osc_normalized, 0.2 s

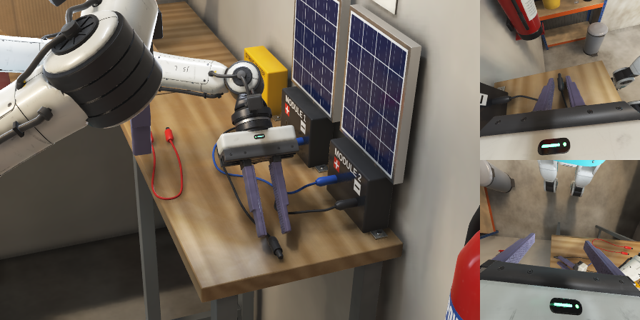R 373 3 285, 0 0 -100, 0 100 0, 128. L 594 35 39, -1 -70 -71, -100 1 0, 30. Camera 260 -918 767, 24 83 -51, 96 -27 1

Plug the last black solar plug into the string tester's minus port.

[0.000, 0.001, 0.000, 0.000, 0.000, 0.000, -1.00, 0.008, -0.010, -0.101, 0.000, 0.000, 0.000, 0.53]
